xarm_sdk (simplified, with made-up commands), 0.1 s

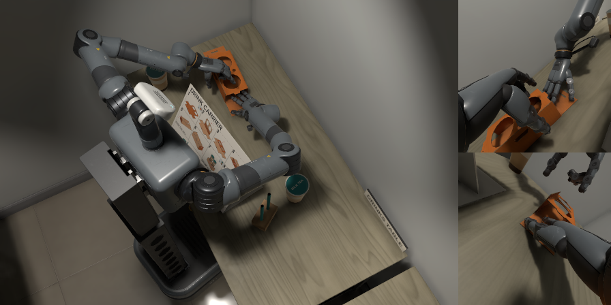R 514 106 -24, 0 11 -99, 12 99 11, 48, tips 71 87 86, 34 146 93, 6 157 96, -22 148 93. L 484 242 114, 10 -28 -95, -80 54 -25, 64, tips 17 5 124, 28 -100 125, 6 -51 98, -13 -52 102. Base. Camera -148 -685 1792, 24 35 -90, 77 -64 -4
right.set_servo_cartesian([514.0, 105.8, -24.4, 173.9, -0.7, 173.0])
right.set_gripper_position(424)
right.move_thumb(70.9, 87.3, 86.0)
right.move_index(33.7, 145.9, 92.7)
right.move_middle(5.6, 157.4, 96.1)
right.move_ring(-22.3, 147.7, 93.0)
left.set_servo_cartesian([484.0, 242.0, 113.7, -165.5, -9.9, -126.5])
left.set_gripper_position(566)
left.move_thumb(16.7, 5.3, 123.8)
left.move_index(28.4, -99.6, 125.1)
left.move_middle(5.6, -50.6, 98.3)
left.move_ring(-13.4, -52.0, 102.1)
base.move(0.0, 0.0, 0.0)

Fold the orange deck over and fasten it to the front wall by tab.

right.set_servo_cartesian([516.6, 103.7, -32.8, 175.5, 0.1, 172.9])
right.set_gripper_position(428)
right.move_thumb(71.3, 85.7, 87.5)
right.move_index(33.9, 145.9, 92.9)
right.move_middle(5.6, 156.3, 98.2)
right.move_ring(-22.2, 147.9, 93.6)
left.set_servo_cartesian([485.3, 242.5, 112.7, -165.6, -10.0, -126.4])
left.set_gripper_position(615)
left.move_thumb(16.5, 12.0, 122.2)
left.move_index(28.4, -105.6, 124.0)
left.move_middle(5.6, -43.9, 79.8)
left.move_ring(-13.4, -39.1, 71.1)
base.move(0.1, 0.0, 0.0)
